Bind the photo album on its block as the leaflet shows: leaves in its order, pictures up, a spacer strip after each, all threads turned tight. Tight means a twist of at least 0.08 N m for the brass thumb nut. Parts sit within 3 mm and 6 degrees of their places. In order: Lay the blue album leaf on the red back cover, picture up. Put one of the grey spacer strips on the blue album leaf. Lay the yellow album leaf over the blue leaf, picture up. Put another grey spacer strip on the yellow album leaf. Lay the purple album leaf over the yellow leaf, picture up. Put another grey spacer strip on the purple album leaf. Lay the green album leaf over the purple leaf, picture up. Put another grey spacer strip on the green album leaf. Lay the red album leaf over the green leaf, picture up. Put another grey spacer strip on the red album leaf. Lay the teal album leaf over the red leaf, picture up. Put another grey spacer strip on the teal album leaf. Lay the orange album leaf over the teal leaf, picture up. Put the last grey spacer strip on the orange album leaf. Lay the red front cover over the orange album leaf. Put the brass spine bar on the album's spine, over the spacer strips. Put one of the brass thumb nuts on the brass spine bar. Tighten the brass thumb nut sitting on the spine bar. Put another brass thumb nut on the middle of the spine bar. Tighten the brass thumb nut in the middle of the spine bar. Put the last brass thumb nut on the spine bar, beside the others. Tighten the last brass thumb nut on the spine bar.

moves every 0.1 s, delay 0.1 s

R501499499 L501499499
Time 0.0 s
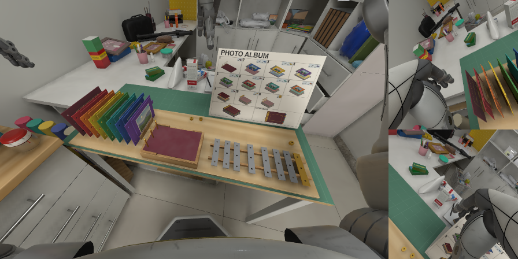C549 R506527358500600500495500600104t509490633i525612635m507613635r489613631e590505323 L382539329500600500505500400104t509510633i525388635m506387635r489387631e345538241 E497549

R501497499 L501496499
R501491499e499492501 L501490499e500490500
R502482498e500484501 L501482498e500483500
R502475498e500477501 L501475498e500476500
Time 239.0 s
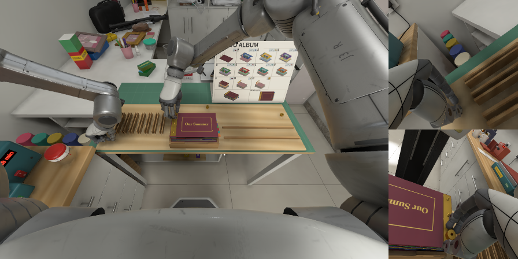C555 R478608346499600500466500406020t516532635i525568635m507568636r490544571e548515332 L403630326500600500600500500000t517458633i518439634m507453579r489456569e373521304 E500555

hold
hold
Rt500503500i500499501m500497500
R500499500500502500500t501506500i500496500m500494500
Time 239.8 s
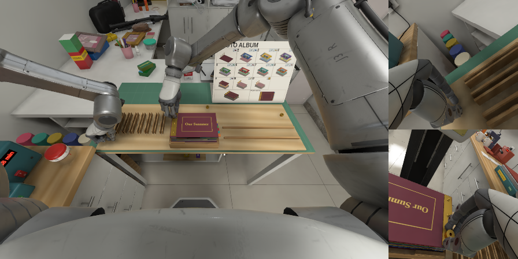C555 R478608346500600500460500408011t516536635i526564636m507563637r490544571e546515332 L403630326500600500600500500000t517458633i518439634m507453579r489456569e373521304 E500555

R502500499500530500500t502521492i498492496m499491495r500500497
R502499500500524501500t503529488i498489495m499487494
R501499499500529501500t503527489r500500497
R500499499501539501500t503526490i498489496r500500497
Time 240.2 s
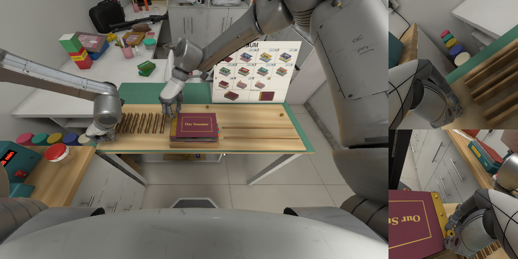C555 R478608346501600500428500431008t517539634i526563635m507563635r490544568e555512332 L403630326500600500600500500000t517458633i518439634m507453579r489456569e373521304 E500555

R500498498501544500500t503526489m499486493r500500497
R500498499501543501500t503526489r500500497
R500499499500539501500t502526489r500501497
R500499499500536501500t502525489m500488494r500501497
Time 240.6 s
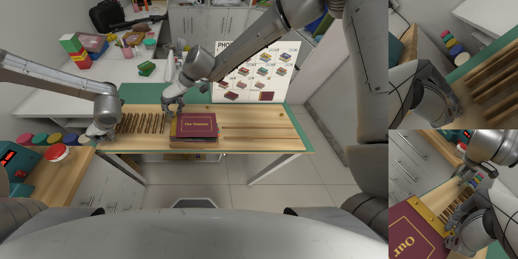C555 R478608346501600500401501484006t517539634i526562634m506562635r490544565e565506329 L403630326500600500600500500000t517458633i518439634m507453579r489456569e373521304 E500555

R500499499501533500500t502526489m500487494r500501497 L500505499
R500499499501528500500t502526489
R500499501501518500500t502525489i498493497m499484492r499501498
Rt502522491i498495498m499484492
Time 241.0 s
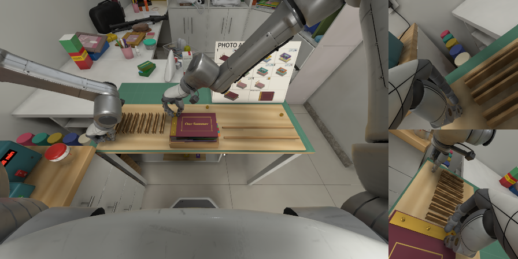C555 R478608346500600500404500526006t517540634i526559634m507565636r489545561e567501327 L403630327500600501600500500000t517458633i518439634m507453579r489456569e373521305 E500555

R501499502t502524490i498495498m499482492r500502499
Rt502524490
R500500500500500500500t502524490
Rt502524490m498482491
Rt502524490
Rt502524490
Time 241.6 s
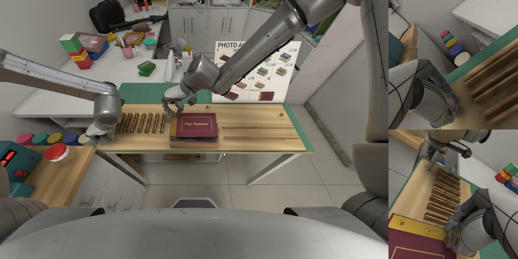C555 R478608346500600500404500529006t517540634i525559634m509566636r489547560e567501326 L403630327500600500600500500000t517458633i518439634m507453579r489456569e373521305 E500555

Rt502524490
Rt502524490
Rt502524490
Rt502524490
Rt502523491i499495498m497483492
R500499500500498500500t501511496i499498499m498491496
R500498502500496500500t500499500i500501500m501500500
R501498503500495500500m501501500
R501498502500494500500i500501500m501501500
R500498502500494500500t500500499i500501500m500501500
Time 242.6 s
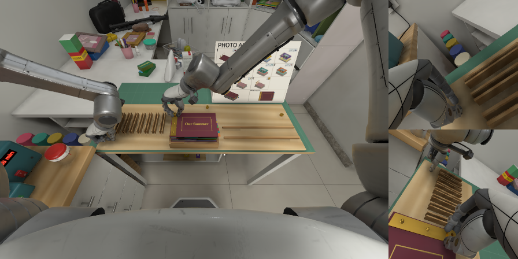C555 R478608346500600500403500525010t516538634i526561634m509567636r489547560e568501326 L403630327500600500600500500000t517458633i518439634m507453579r489456569e373521305 E500555

R500498502501494500500t500499500i499501500 L500504498
R500498502501496500500t499495500i500505500m500505499r500499501
Rt499494500i499507500m499503499r500498505 L500505498
R501499500500499500500t499494500i499508500r500497507
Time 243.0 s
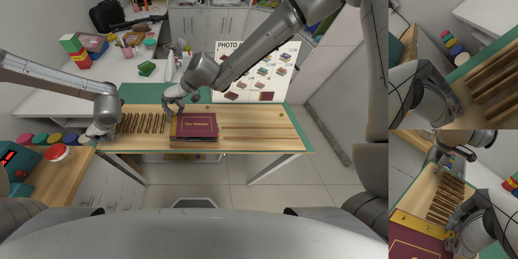C555 R478607346500600500402500519014t516536634i526564635m508569636r489547560e568501326 L403630326500600500600500500000t517458633i518439634m507453579r489456569e373521304 E500555

Rt500497501i500505501m499499500r500497507
R500500499i500501501r500499506 L500504499
R500497499t500501500
R500491499r500500503
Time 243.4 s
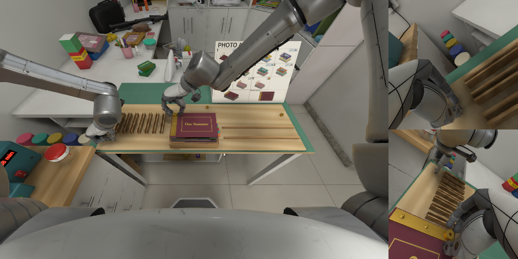C555 R478607346500600500402500518024t515530635i526571635m507570636r489543568e568501326 L403630326500600500600500500000t517458633i518439634m507453579r489456569e373521304 E500555

R505483500500499500500
R514476501 L500505498
R531478504500497500500
R551487507500496500500
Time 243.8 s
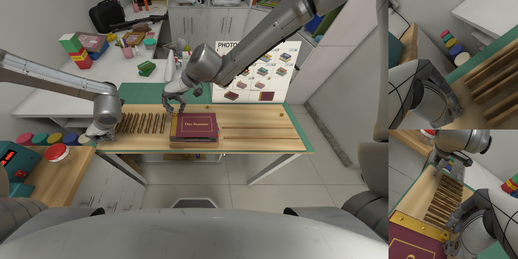C555 R481601346500600500401500517022t515532634i525570636m507570636r489543571e570496323 L403630326500600500600500500000t517458633i518439634m507453579r489456569e373521304 E500555

R563496509499495500500 L501504499
R568500509499495500500
R568500509499494500500
R568500508499494499500
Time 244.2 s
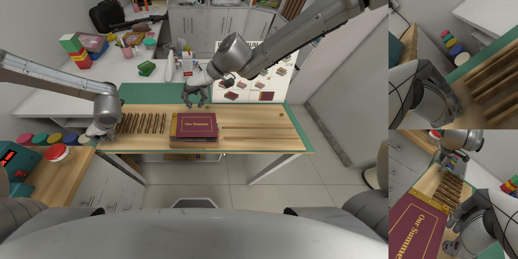C555 R503598350499600501401499511022t515532634i525570636m507570636r489543571e589494317 L403630326500600500600500500000t517458633i518439634m507453579r489456569e373521304 E500555

R567500509499495499500e546513481
R566500509500495499500e551524480 L500505498
R568501509500495499500e551531479
R568501509499494499500e547534478
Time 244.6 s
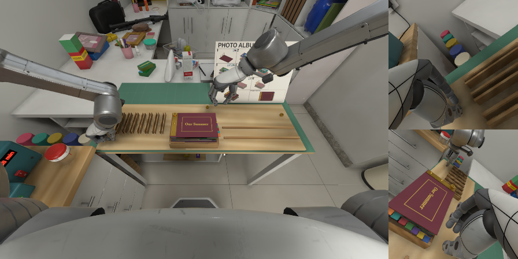C555 R530598354499600501400499503022t515532634i525570636m507570636r489543571e610500308 L403630327500600500600500500000t517458633i518439634m507453579r489456569e373521304 E500555

R568500510499494499500e540534479
R568500510499495499500e533531480
R568500510499495499500e525524483
R567501509499495499500
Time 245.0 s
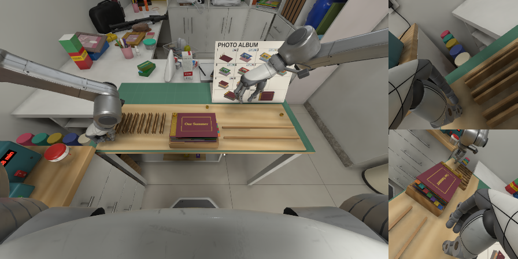C555 R558597358499600501400499495022t515532634i525570636m507570636r489543571e628513298 L402630326500600500600500500000t517458633i518438634m507453579r489456569e372521304 E500555

R567500509499495499500
R567500509499495499500
R566500509500494499500
R566501510500494498500
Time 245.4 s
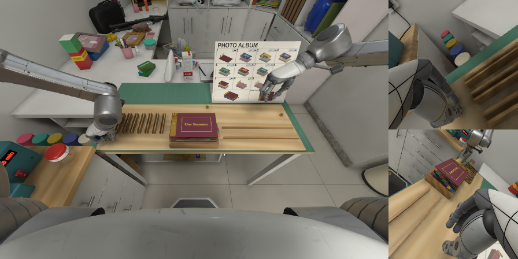C555 R586598361499600500401499488022t515532634i525570636m507570636r489543571e634519292 L402630326500600501600500500000t517458633i518438634m507453579r489456569e373521305 E500555

R561512509500495498500e498514509
R552529507499496498500e495521516
R535542505e495527518
R517546502500498499500e495526517
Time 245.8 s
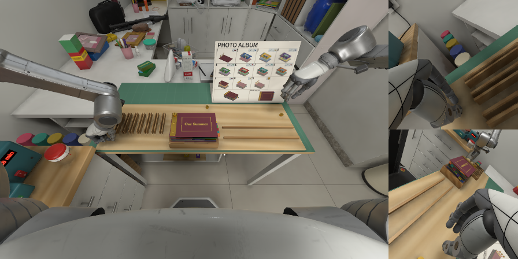C555 R610603365499600500402499481022t515532634i525570636m507570636r489543571e635525294 L402630327500600501600500500000t517458633i518438634m507453579r489456569e372521305 E500555

R504541500e496522513
R499532499
R498521499
R499512499
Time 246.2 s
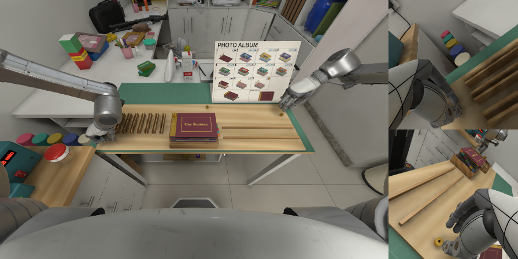C555 R615620366499600500402499479022t515532634i525570636m507570636r489543571e633534298 L402630326500600500600500500000t517458633i518438634m507453579r489456569e372521304 E500555

R499505500
hold
hold
hold
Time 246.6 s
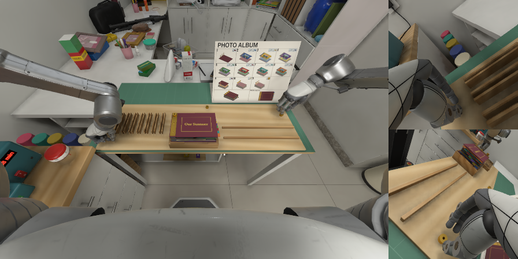C555 R615624366500600500402500479022t515532634i525570636m507570636r489543571e633536299 L402630326500600500600500500000t517458633i518438634m507453579r489456569e372521305 E500555

hold
hold
R498498499
hold
R498498499
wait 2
R500503499
R500508499500501499500
